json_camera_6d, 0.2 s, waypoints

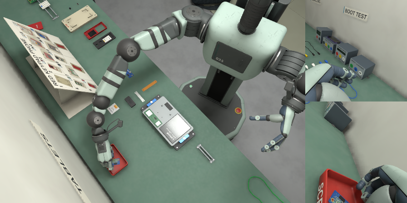R -163 251 1040, 20 64 74, 10 74 -67, 21, tips 14 15 91, 14 62 91, 6 36 62, -9 34 55. L 322 97 769, -85 35 40, -25 -93 28, 81, tips 13 10 103, 18 -89 104, 3 -89 105, -11 -90 102. Base. Camera 1911, -2 -39 -92
{"right": {"position": [-0.163, 0.251, 1.040], "rotation": [0.976, -0.204, -0.082, 0.098, 0.737, -0.669], "gripper": 0.021, "thumb": [0.014, 0.015, 0.091], "index": [0.014, 0.062, 0.091], "middle": [0.006, 0.036, 0.062], "ring": [-0.009, 0.034, 0.055]}, "left": {"position": [0.322, 0.097, 0.769], "rotation": [-0.466, -0.140, -0.873, -0.250, -0.926, 0.282], "gripper": 0.081, "thumb": [0.013, 0.010, 0.103], "index": [0.018, -0.089, 0.104], "middle": [0.003, -0.089, 0.105], "ring": [-0.011, -0.090, 0.102]}, "base": [0.000, 0.000, 0.000]}

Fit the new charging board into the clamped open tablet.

{"right": {"position": [-0.163, 0.242, 1.023], "rotation": [0.978, -0.195, -0.081, 0.091, 0.735, -0.672], "gripper": 0.019, "thumb": [0.014, 0.017, 0.091], "index": [0.014, 0.062, 0.091], "middle": [0.006, 0.036, 0.062], "ring": [-0.009, 0.034, 0.056]}, "left": {"position": [0.322, 0.097, 0.769], "rotation": [-0.466, -0.141, -0.873, -0.250, -0.926, 0.283], "gripper": 0.081, "thumb": [0.013, 0.010, 0.103], "index": [0.018, -0.089, 0.104], "middle": [0.003, -0.089, 0.105], "ring": [-0.011, -0.090, 0.102]}, "base": [-0.001, 0.000, 0.000]}
